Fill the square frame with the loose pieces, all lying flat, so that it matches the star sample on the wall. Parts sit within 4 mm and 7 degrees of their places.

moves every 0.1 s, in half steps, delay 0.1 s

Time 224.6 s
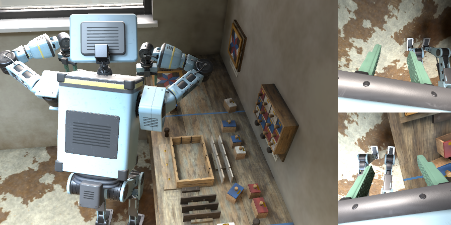C542 R474768610500600500599500512081e548731593 L361773641500600500592500461049e296729599

hold
hold
hold
hold
hold
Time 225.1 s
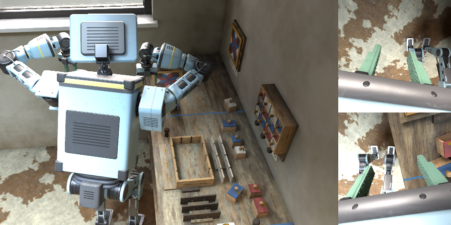C542 R474768610500600499599501512081e548731593 L361773641500600500592500461049e296729599

done
